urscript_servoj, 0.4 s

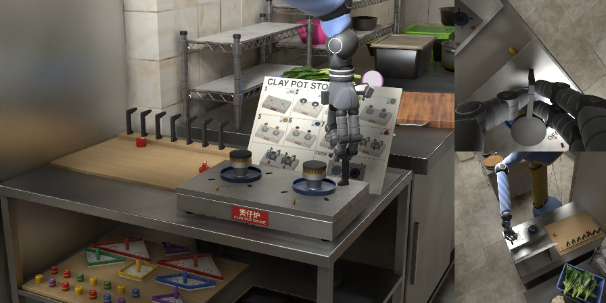R joints 64 93 -94 56 -65 16 -141, 334 -1118 941, -1 -1 -100, -95 -30 2, 3, tips 0 -13 176, 15 13 178, -15 13 178. Torso joints 865. Base. Camera -1323 -909 1450, 96 4 -29, 4 -100 -2
servoj([1.1140, 1.6194, -1.6381, 0.9724, -1.1344, 0.2811, -2.4553])
rq_move(249)
set_thumb([0.000, -0.013, 0.176])
set_index([0.015, 0.013, 0.178])
set_middle([-0.015, 0.013, 0.178])
set_torso([0.865])
set_base([0.000, 0.000, 0.0000])

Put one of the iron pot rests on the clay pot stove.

servoj([1.1125, 1.6175, -1.6393, 0.9699, -1.1328, 0.2822, -2.4551])
rq_move(232)
set_thumb([0.000, -0.019, 0.176])
set_index([0.015, 0.020, 0.178])
set_middle([-0.015, 0.019, 0.178])
set_base([0.000, 0.000, -0.0003])
